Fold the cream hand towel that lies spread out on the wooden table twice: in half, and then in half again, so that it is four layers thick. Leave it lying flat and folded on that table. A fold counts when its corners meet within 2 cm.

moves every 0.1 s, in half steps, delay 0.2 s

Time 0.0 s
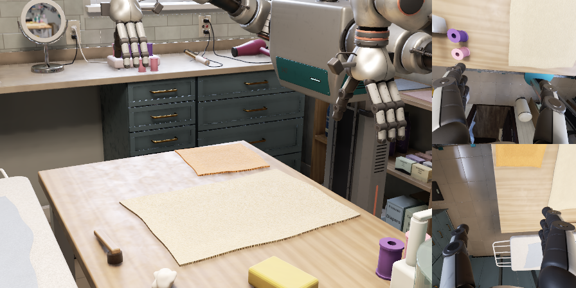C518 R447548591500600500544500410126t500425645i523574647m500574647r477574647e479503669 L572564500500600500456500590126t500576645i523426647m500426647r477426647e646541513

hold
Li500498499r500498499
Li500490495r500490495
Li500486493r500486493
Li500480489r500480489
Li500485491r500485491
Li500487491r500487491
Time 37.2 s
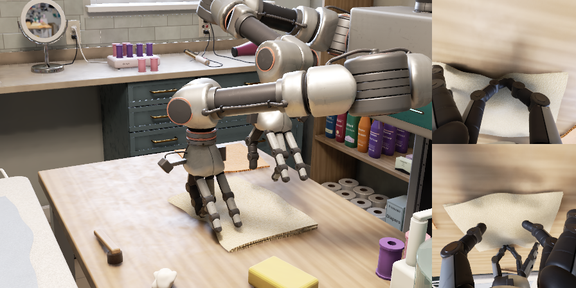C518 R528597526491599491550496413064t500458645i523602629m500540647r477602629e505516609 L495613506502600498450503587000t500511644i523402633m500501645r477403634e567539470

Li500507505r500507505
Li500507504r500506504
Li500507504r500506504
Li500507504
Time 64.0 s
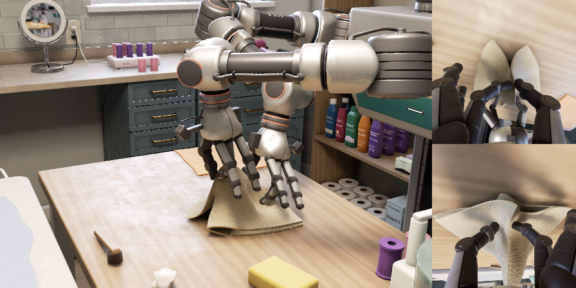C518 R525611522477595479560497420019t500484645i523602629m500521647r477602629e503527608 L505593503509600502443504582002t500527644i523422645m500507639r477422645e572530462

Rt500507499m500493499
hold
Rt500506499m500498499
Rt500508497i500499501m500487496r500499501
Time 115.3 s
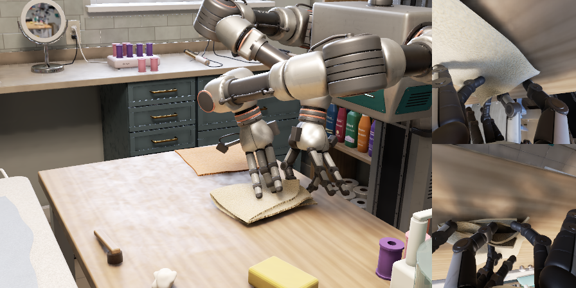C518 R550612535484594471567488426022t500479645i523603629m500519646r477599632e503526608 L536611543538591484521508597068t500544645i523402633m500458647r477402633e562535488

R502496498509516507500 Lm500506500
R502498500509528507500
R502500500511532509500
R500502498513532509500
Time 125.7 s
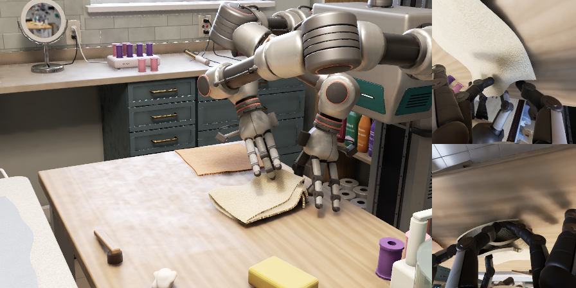C518 R551613534469595493535504406007t500486644i523601631m500510646r477601631e513530597 L535606543533584456519539590039t500530644i523401632m500474646r477404635e554526501

L514498473t500511500r500495496
L514502477498500500500t500509500
L510506481t500504500
L505510488t500501500
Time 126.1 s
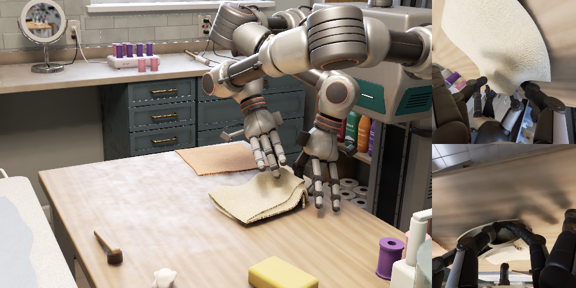C518 R551613534469595493535504406007t500486644i523601631m500510646r477601631e513530597 L538605537532582453518543588064t500542645i523397629m500460647r477399631e557524497

L503512494
L500510498
L498508500
L500506500
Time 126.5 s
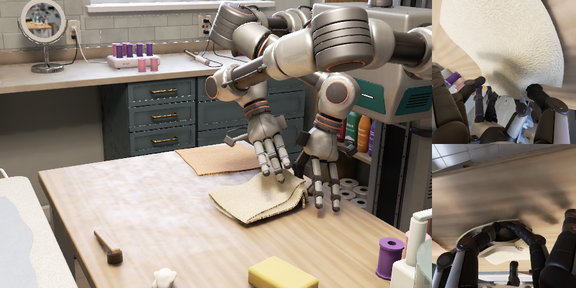C518 R551613534469595493535504406006t500486644i523601631m500510646r477601631e513530597 L539607535532582453518544588068t500544645i523397629m500459646r477397629e557525496

hold
hold
L498498500
L496492504
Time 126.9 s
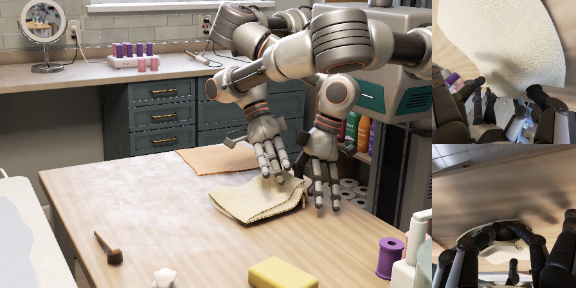C518 R551613534469595493535504406006t500486644i523601631m500510646r477601631e513530597 L539607535532582453518543588067t500543645i523397629m500458646r477397629e557525496

L493484505498500500500
L494480503496500502500
L496482502496500502500
L498490500
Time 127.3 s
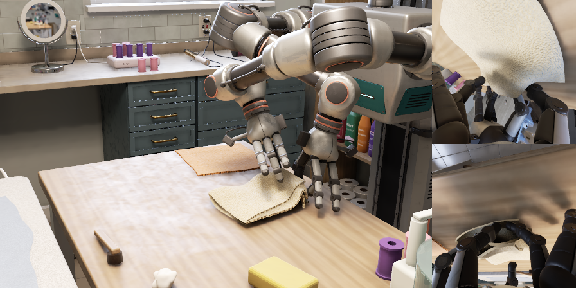C518 R551613534469595493535504406006t500486644i523601631m500510646r477601631e513530597 L538605536532582452518544588068t500544645i523397629m500458646r477397629e557524497

L498498498
hold
hold
hold
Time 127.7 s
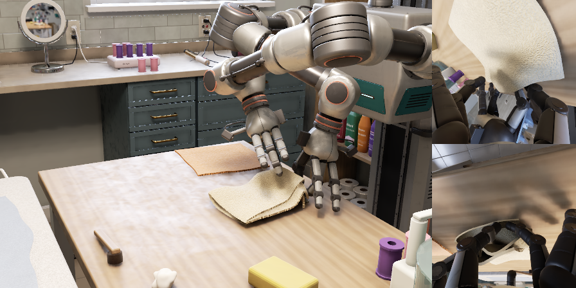C518 R551613534469595493535504406006t500486644i523601631m500510646r477601631e513530597 L538603536531581451518546587068t500544645i523397629m500458646r477397629e557523498

R500502502492500497500
R498502502484500495500
R498502502480500494500
R498502502482500494500
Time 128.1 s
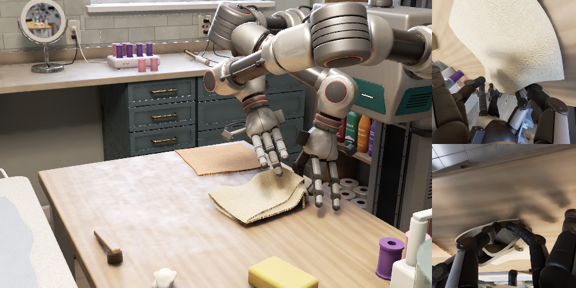C518 R551613534471595488535498406007t500486644i523601631m500511646r477601631e511531599 L538603536531581451518546587068t500544645i523397629m500458646r477397629e557523498

R500502502490500495500
hold
hold
R500502498
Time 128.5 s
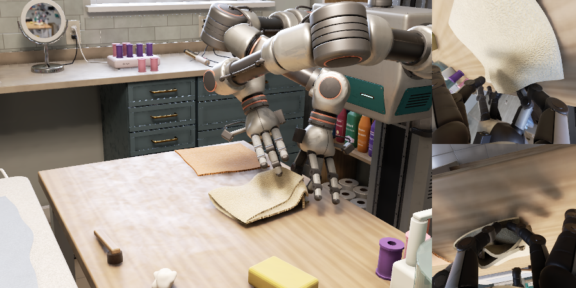C518 R551613534474594480534490407007t500487644i523601631m500511646r477601631e507531602 L537603536531581451518546587068t500544645i523397629m500458646r477397629e557523498

Rm500509500
hold
Rm500517504
Rm500517503
Rm500517503
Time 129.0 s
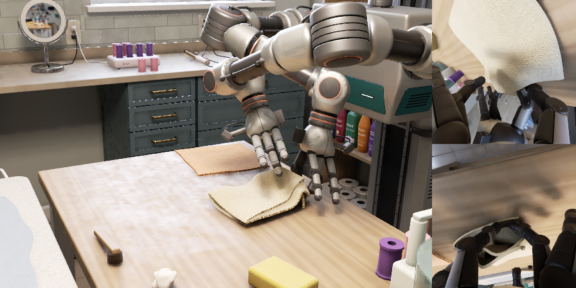C518 R551613534474594480534490407019t500487644i523601631m500524649r477601631e507531602 L537603536531581451518546587068t500544645i523397629m500458646r477397629e557523498

Rm500516501
Rm500516500
Rm500514499
Rm500513498
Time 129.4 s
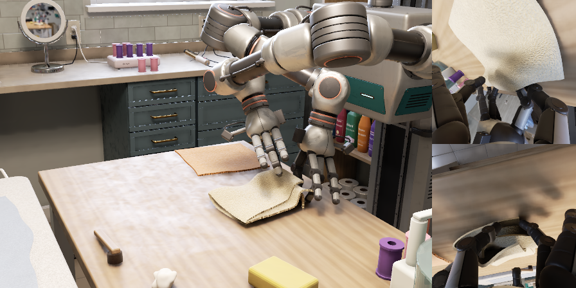C518 R551613534474594480534490407038t500487644i523601631m500543650r477601631e507531602 L538603536531581451518546587068t500544645i523397629m500458646r477397629e557523498

Rm500512498
Rm500511497
hold
hold
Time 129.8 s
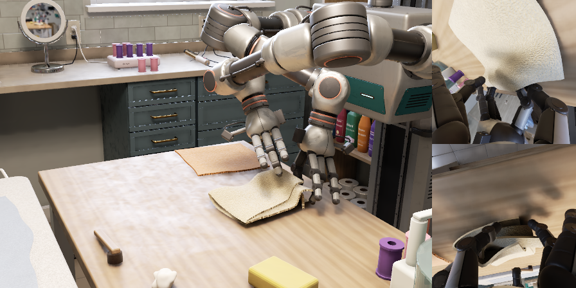C518 R551613534474594480534490407051t500487644i523601631m500555648r477601631e507531602 L538603536531581451518546587068t500544645i523397629m500458646r477397629e557523498

hold
hold
R500504498498510500500
R498504498496522498500
R498502496496530498500e509500491
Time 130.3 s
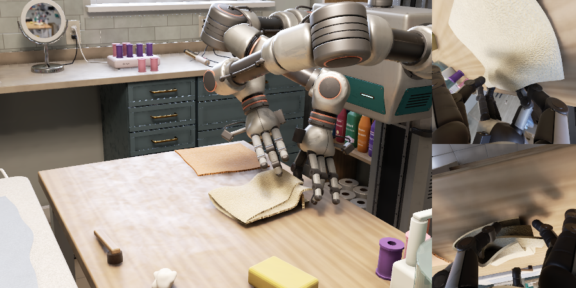C518 R551613534474594480533490406055t500487644i523601631m500559647r477601631e508532602 L538603536531581451518546587068t500544645i523397629m500458646r477397629e557523498

R498502496496534500500e517484485
R499504494498534500500
R499504494502530500500e522486482
R496504496506522501500
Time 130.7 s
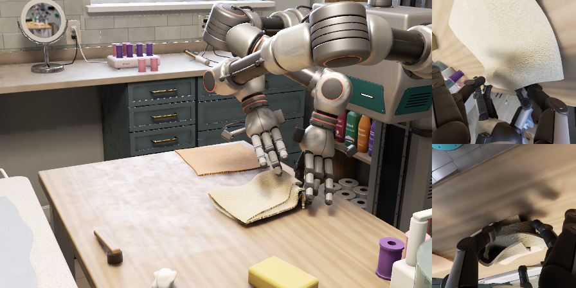C518 R550613534470594484511487401055t500487644i523601631m500559647r477601631e510530600 L537603536531581451518546587068t500544645i523397629m500458646r477397629e557523498

R498504496508516501500
R498506496510508499500
R500506496512502499500
R500506498510500499500
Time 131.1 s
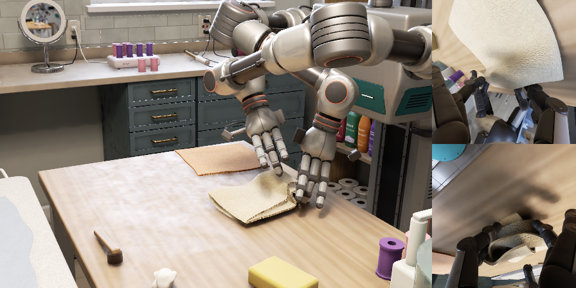C518 R550613533468595494496492400055t500487644i523601631m500559646r477601631e514529596 L538603536531581451518546587068t500544645i523397629m500458646r477397629e557523498

hold
R500506500502500500500
hold
hold
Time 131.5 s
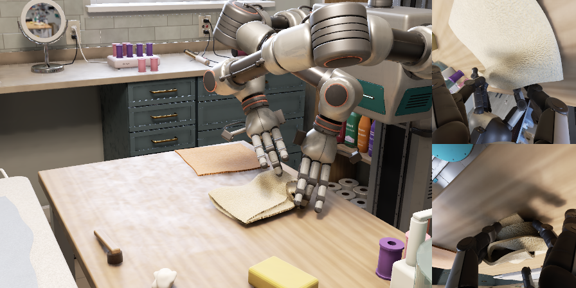C518 R550614533468595499496498400054t500487644i523601631m500559646r477601631e516529595 L538603536531581451518546587068t500544645i523397629m500458646r477397629e557523498

hold
hold
R500504498500494500500
R502504500498486500500
R502504500498480500500
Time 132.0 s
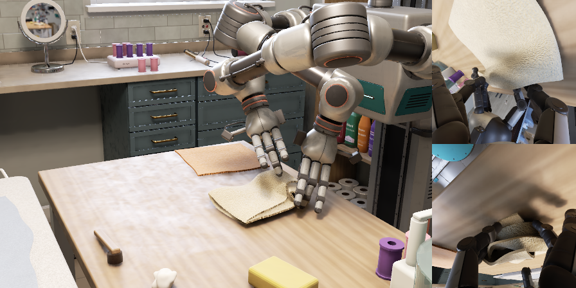C518 R550613533468595499498498400054t500487644i523601631m500559646r477601631e516529595 L538603536531581451518546587068t500544645i523397629m500458646r477397629e557523498

R502504500498478500500
R502504500498478500500
R502504500500482498500e495490506
R502504500500490498500
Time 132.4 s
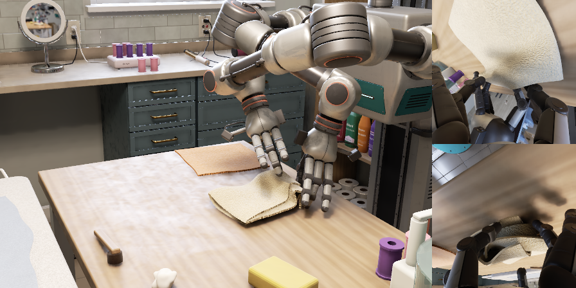C518 R550613533469595493513497401054t500487644i523601631m500559646r477601631e514529596 L538603536531581451518546587068t500544645i523397629m500458646r477397629e557523498

R500504500500496500500
hold
hold
Rr500490508
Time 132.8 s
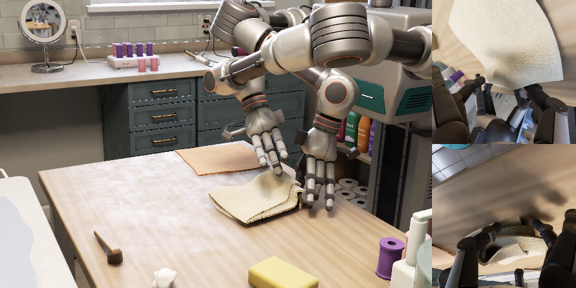C518 R551613533469595492518497402054t500487644i523601631m500559646r477601631e514527597 L538603536531581451518546587068t500544645i523397629m500458646r477397629e557523498

Rr500485511
Rr500485510
Rr500486509
Rr500488506
Rr500490505
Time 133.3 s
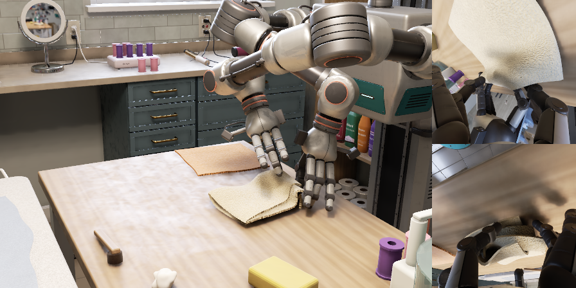C518 R551613533469595492518497402054t500487644i523601631m500559646r477587641e514527597 L538603536531581451518546587068t500544645i523397629m500458646r477397629e557523498

Rt500499501r500494502
Rr500495502
Rr500495501
R500504498r500495501
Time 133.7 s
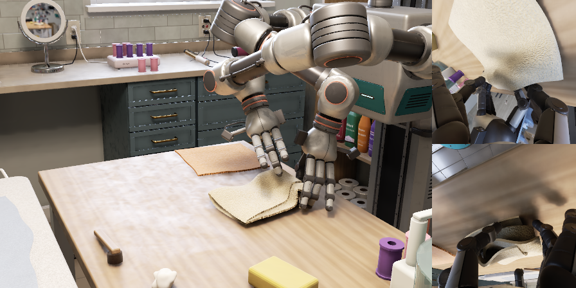C518 R551613533469595492518497402054t500487644i523601631m500559646r477576646e514527597 L538603536531581451518546587068t500544645i523397629m500458646r477397629e557523498

Rr500495501
Rr500495501
Rr500494501
Rr500498499
Rr500494501
Rr500493501
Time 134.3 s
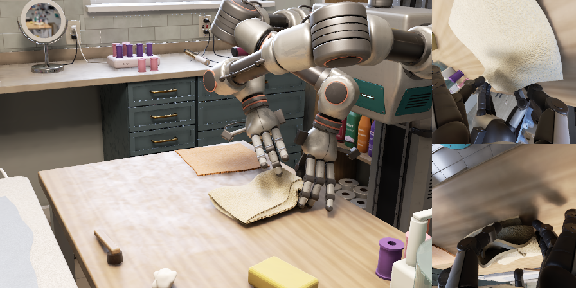C518 R551613533469595492518498402054t500487644i523601631m500559646r477566648e514527597 L538603536531581451518546587068t500544645i523397629m500458646r477397629e557523498

Rr500492501
Rr500494500
Rr500494500
Rr500494499
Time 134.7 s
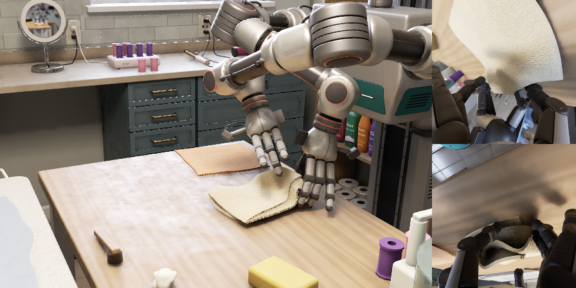C518 R551613533469595492518498402054t500487644i523601631m500559646r477559649e514527597 L538603536531581451518546587068t500544645i523397629m500458646r477397629e557523498

Rr500494499
Rr500494499
Rr500494499
Rr500494499
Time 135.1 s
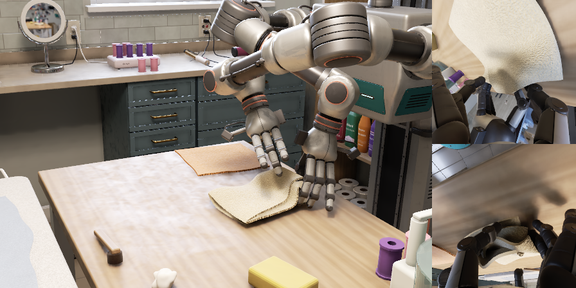C518 R551613533469595492518498402054t500487644i523601631m500559646r477552648e514527597 L538603536531581451518546587068t500544645i523397629m500458646r477397629e557523498

hold
hold
hold
R500500500500500500500
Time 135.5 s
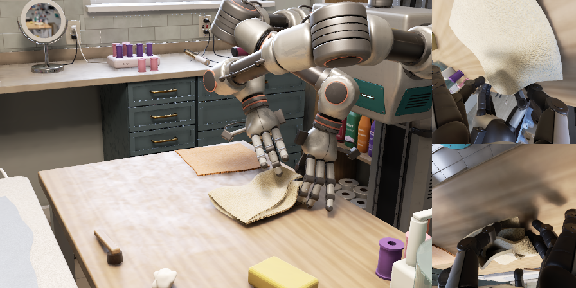C518 R551613533469595492518498402054t500487644i523601631m500559646r477547647e514527597 L538603536531581451518546587068t500544645i523397629m500458646r477397629e557523498

R500496500502500500500
R500494500
R502490502504500500500
R504490504504500500500
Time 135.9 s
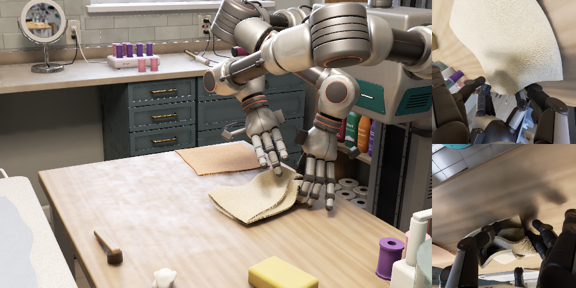C518 R551612533469595493518499402055t500487644i523601631m500559646r477547647e514527597 L537603536531581451518545587068t500544645i523397629m500458646r477397629e557523498

R506494505504500500500
R508498505504500500500
R510500505504500500500
R509500507504500502500
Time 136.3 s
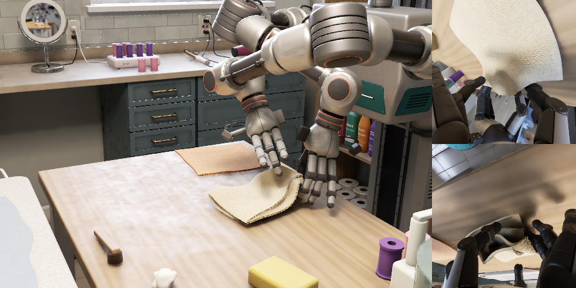C518 R552611534469595496518502402055t500486645i523601631m500559646r477546647e515526596 L537603536531581451518546587068t500544645i523397629m500458646r477397629e557523498

R508502505
R506502503502500500500
hold
hold
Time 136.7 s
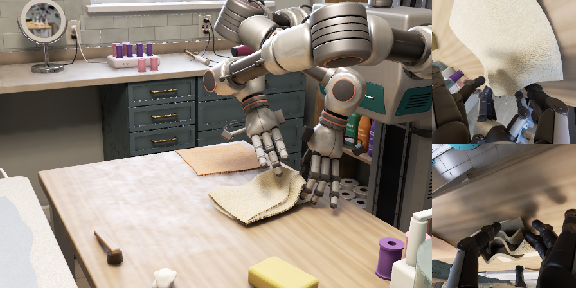C518 R554611535468595498518504402055t500486645i523601631m500559646r477546647e517526595 L538603536531581451518546587068t500544645i523397629m500458646r477397629e557523498

hold
L497498506498502500500
L495498512496502500500
L495500516496500502500e486492525
L494504520496500502500e483488531
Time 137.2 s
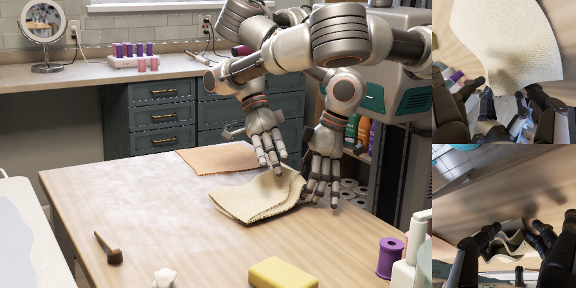C518 R554611535468595498518504402055t500486645i523601631m500559646r477546647e517526595 L537603537531581450519547586068t500544645i523397629m500458646r477397629e555523499

L496508524496500502500e481492536
L498508524496500500500e483492535
L498508522498500500500
L502510522
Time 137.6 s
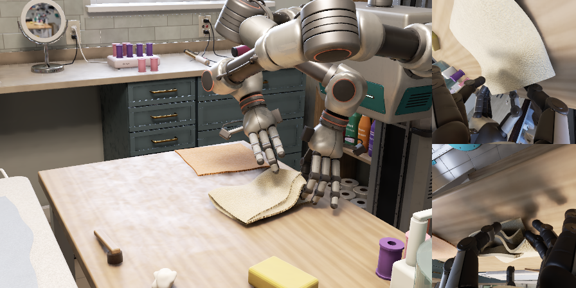C518 R554611535468595498518504402055t500486645i523601631m500559646r477546647e517526595 L536604541530579447518550585068t500544645i523397629m500458646r477397629e552521506

L508510521
L511506517
L511502515
L509500513
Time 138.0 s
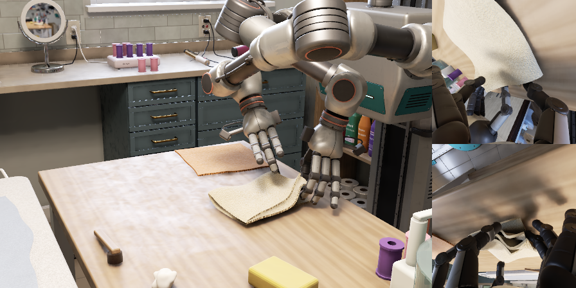C518 R554611535468595498518504402055t500486645i523601631m500559646r477546647e517526595 L537606546530579447518550585068t500544645i523397629m500458646r477397629e550522510

L505500507
L502500502
hold
hold
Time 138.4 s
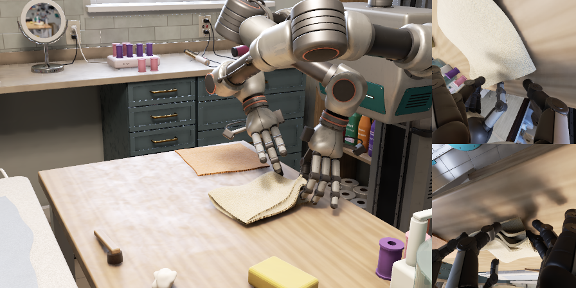C518 R554611535468595498518504402055t500486645i523601631m500559646r477546647e517526595 L539606548530579447518550585068t500544645i523397629m500458646r477397629e549522510

Rt500483500m500484501
Rt500476503m500483501
Rt500472503m500483501
Rt500473501m500485501
Rt500473498m500487500
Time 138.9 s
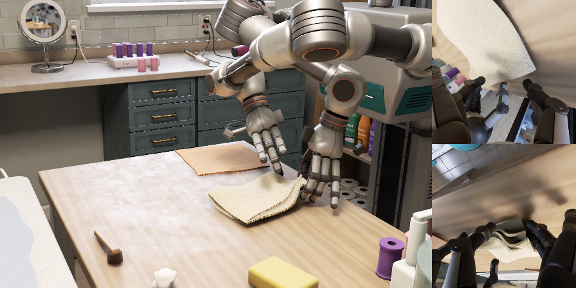C518 R554611535468595498518504402058t500468647i523601631m500544647r477546647e517526595 L539606548530579447518550585068t500544645i523397629m500458646r477397629e549522510

Rt500477497m500487500
Rt500483498m500487500
Rt500488499m500488500
Rt500491499m500488499
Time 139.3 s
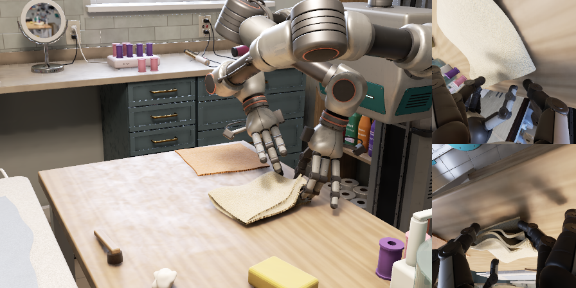C518 R554611535468595498518504402070t500441646i523601631m500529648r477546647e517526595 L539606548530579447518550585068t500544645i523397629m500458646r477397629e549522510

Rt500492499m500490499
Rt500492499m500493499
Rt500493498
Rt500493498
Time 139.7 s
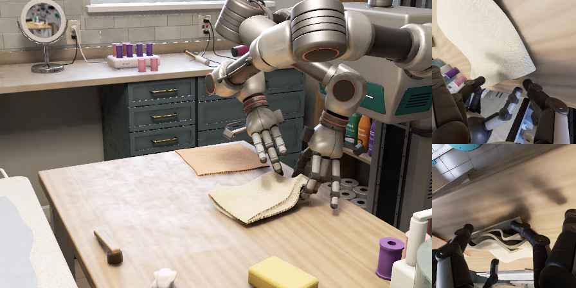C518 R554611535468595498518504402067t500432645i523601631m500517647r477546647e517526595 L539606548530579447518550585068t500544645i523397629m500458646r477397629e549522510

Rt500493498 L498496500500498496500
L496490500505492486500
Rt500495499 L492482497512490479500
Rt500495499 L487478493518492477500
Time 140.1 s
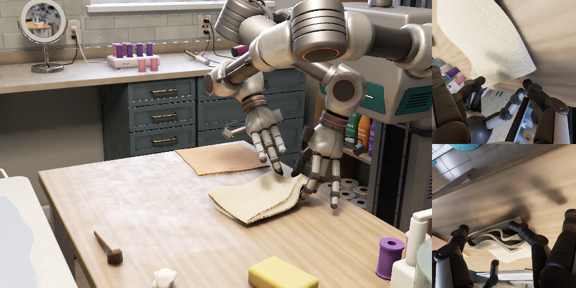C518 R554611535468595498518504402074t500424643i523601631m500515647r477546647e517526595 L538605548535578449518548586068t500544645i523397629m500458646r477397629e549523510

Rt500495498 L483476488524494480500
Rt500494498 L479472482525496486500e519494468
Rt500494497 L481466468525498494500e529468462
Rt500494497 L486460453524496504500e545460446
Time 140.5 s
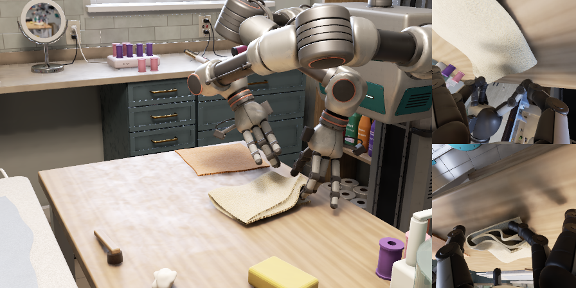C518 R554611535468595498518504402079t500418641i523601631m500515647r477546647e517526595 L535599546549579464520530593068t500544645i523397629m500458646r477397629e552524504

Rt500494496 L492456435525496514500e565464423
Rt500495497 L495454419524496520500
Rt500496498 L500454408520492524500
R500500500 L507456402518490526500
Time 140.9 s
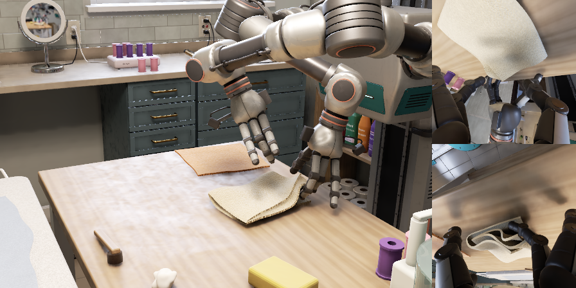C518 R554611535468595498518504402086t500412638i523601631m500515647r477546647e517526595 L532590532542589481516513598068t500544645i523397629m500458646r477397629e566516488

Rt500498499 L511462401516488527500
L517468401512486527500
L525476400508486527500e616502440
L533482400506486525500
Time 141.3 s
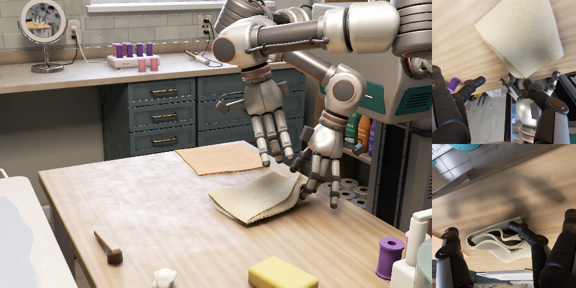C518 R554611535468595498518504402088t500409636i523601631m500515647r477546647e517526595 L534582511524597496505503600068t500544645i523397629m500458646r477397629e590515470

L540488409504486522500
L541494421500488520500
L536500437499492516500
L524500454497494512500
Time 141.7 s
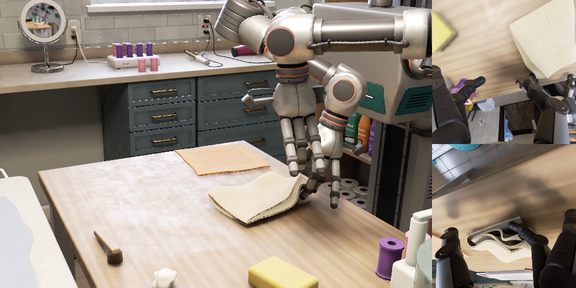C518 R554611535468595498518504402089t500409636i523601631m500515647r477546647e517526595 L542579491506600501495500600068t500544645i523397629m500458646r477397629e616519460

L514500473497496506500
L505500490500498502500
hold
hold
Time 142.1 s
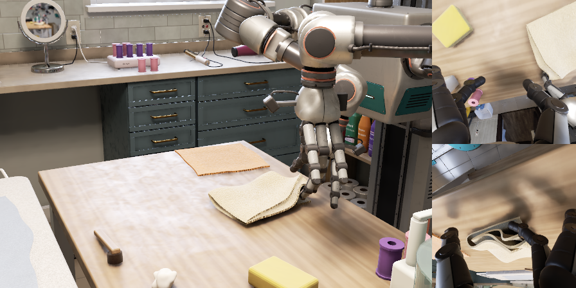C518 R554611535468595498518504402089t500409636i523601631m500515647r477546647e517526595 L546579484500600500491500600068t500544645i523397629m500458646r477397629e625521458

hold
R500502500495500512500e505512494
R498502500492500521500e509524489
R498504502490500527500e513528485
R496506502487500531500e513532485
